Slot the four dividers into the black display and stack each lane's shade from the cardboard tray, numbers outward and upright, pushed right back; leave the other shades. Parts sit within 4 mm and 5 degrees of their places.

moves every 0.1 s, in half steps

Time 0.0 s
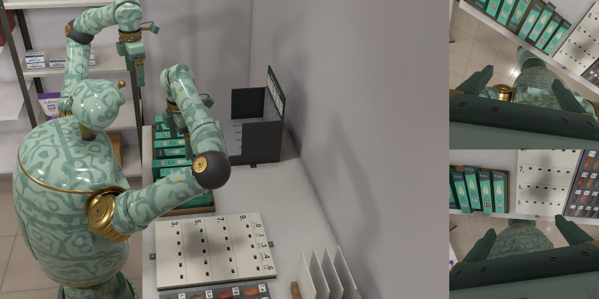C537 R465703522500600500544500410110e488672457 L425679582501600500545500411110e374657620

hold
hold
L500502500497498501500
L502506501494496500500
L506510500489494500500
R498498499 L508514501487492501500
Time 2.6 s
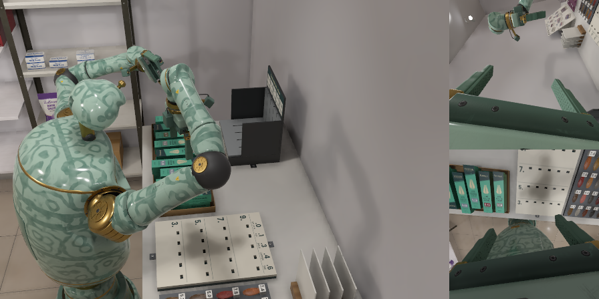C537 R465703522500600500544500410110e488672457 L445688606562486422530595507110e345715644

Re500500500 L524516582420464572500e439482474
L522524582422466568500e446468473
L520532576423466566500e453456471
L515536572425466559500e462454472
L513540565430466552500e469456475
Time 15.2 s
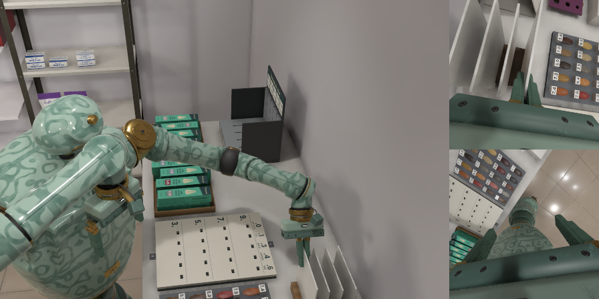C537 R441688420500600500446500416110e391654371 L553761462508583444401501487004e501733543

L498414516499500497500
L495396528
L493384540
L491384557500496500500
L487392572499492502500
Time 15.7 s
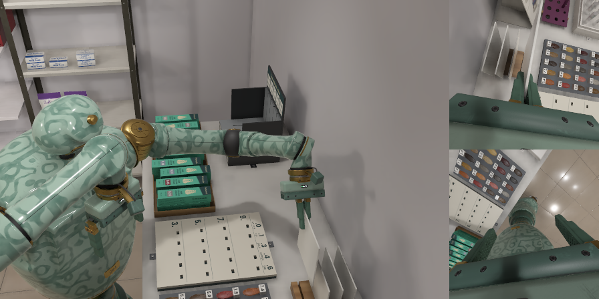C537 R441688420500600500446500416110e391654371 L552731473511583445401502484004e504719550

L481416593499486502500
L475442615499478502500
L469466630499472502500
L467484635499470502500
L468488638499468502500
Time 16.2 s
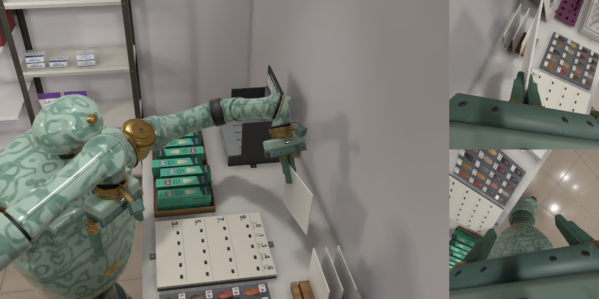C537 R441688420500600500446500416110e391654371 L544719506523582448408501461004e491708578

L467488640499468502500
L466488637500468500500
L465486639500468500500e361402564
L465486639500468500500e374436541
L469488640500466500500e381460529
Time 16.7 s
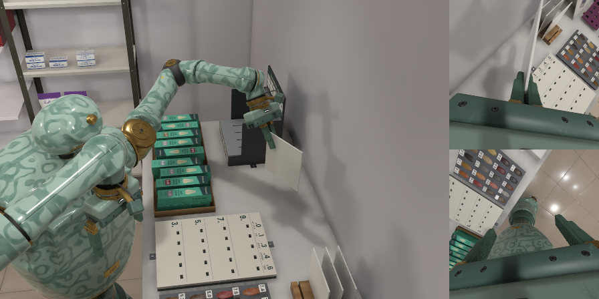C537 R441688420500600500446500416110e391654371 L534716544538582457424501435004e454684601

L468490642501466503500e394474519
L465490639501468503500
L465490639500468500500
L467490640500468500500
L467488640502466501500e440506500
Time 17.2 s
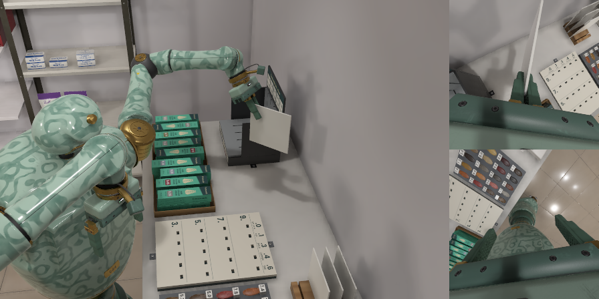C537 R441688420500600500446500416110e391654371 L525713582549582470448500415004e429680604

L465488639502466501500e455526504
L464490641502468501500e467540507
L465490639502468501500e483538506
L466490643500466500500e490530505
L467490640500466500500e497514503
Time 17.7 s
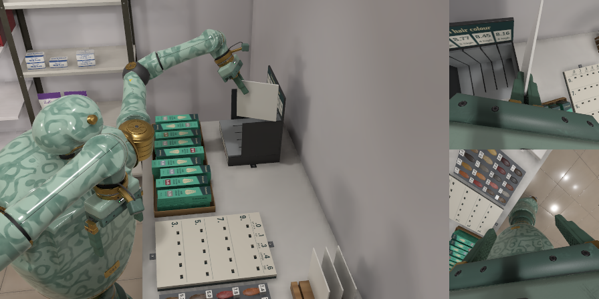C537 R441688420500600500446500416110e391654371 L514710621556582486477499403004e420689605

L464488641502466501500
L465488639502468501500
L465490639502468501500
L468494631502468501500
L472508611503472499500
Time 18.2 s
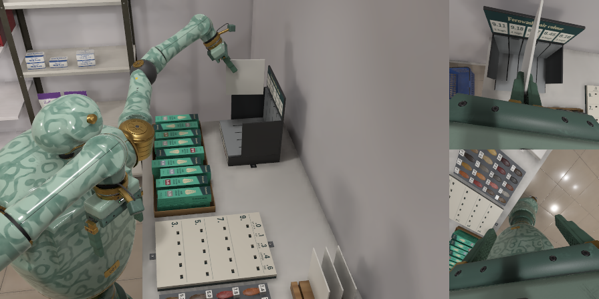C537 R441688420500600500446500416110e391654371 L504708657557582503506499400004e427687605

L481526583503478499500
L489552556503486499500
L497578531503492499500
L501594513
L502600505501498498500
